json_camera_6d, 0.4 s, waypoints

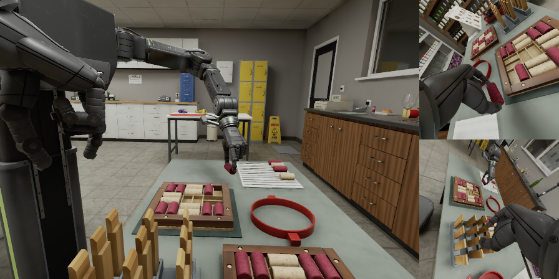R -140 13 210, -1 98 21, 64 -15 75, 15, tips 12 20 104, 13 60 105, 5 36 62, -9 34 55, -18 32 50. L 65 79 661, -1 98 21, -28 -21 94, 29, tips 13 -10 104, 13 -67 105, 5 -38 53, -8 -34 48, -18 -34 43. Base. Camera 301, 2 -98 -21
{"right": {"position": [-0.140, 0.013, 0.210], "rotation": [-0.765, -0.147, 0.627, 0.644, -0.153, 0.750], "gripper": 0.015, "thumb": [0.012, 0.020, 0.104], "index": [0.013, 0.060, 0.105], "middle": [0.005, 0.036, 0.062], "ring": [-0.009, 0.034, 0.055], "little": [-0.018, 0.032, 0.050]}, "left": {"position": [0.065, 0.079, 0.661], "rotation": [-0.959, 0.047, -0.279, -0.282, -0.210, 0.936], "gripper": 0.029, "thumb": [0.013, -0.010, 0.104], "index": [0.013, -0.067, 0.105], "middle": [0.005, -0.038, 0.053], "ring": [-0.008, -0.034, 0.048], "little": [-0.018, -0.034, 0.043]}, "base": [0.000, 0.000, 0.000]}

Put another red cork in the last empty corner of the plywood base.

{"right": {"position": [-0.140, 0.013, 0.210], "rotation": [-0.765, -0.148, 0.627, 0.644, -0.154, 0.750], "gripper": 0.015, "thumb": [0.013, 0.020, 0.104], "index": [0.013, 0.060, 0.105], "middle": [0.005, 0.036, 0.062], "ring": [-0.009, 0.034, 0.055], "little": [-0.017, 0.033, 0.049]}, "left": {"position": [0.027, 0.106, 0.614], "rotation": [-1.000, -0.025, 0.017, 0.022, -0.207, 0.978], "gripper": 0.014, "thumb": [0.014, -0.027, 0.102], "index": [0.014, -0.051, 0.103], "middle": [0.005, -0.038, 0.053], "ring": [-0.009, -0.035, 0.047], "little": [-0.018, -0.035, 0.043]}, "base": [0.000, 0.000, 0.000]}
